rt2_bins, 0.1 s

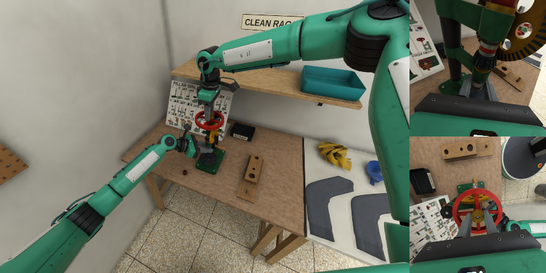R 665 -70 327, 1 1 -100, -89 45 0, 29. L 668 -73 133, 18 -89 -41, -98 -20 -1, 28. Head -5 42. Camera 141 -7 693, 74 -6 -67, -9 -100 0

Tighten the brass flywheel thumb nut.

0 128 128 128 128 128 128 255 128 128 128 128 128 128 255 128 128
